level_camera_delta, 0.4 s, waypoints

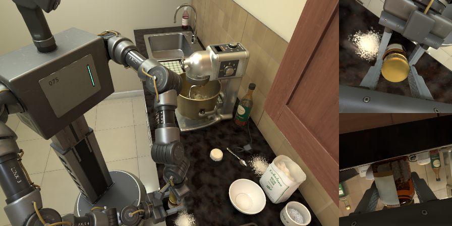R 28 888 384, 90 23 38, -39 0 92, 59. L 23 834 381, 0 100 0, -54 0 84, 49. Camera 933, 0 70 72, 100 0 0

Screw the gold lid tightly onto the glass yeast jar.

R500501501500500500486 L501505500500602501489
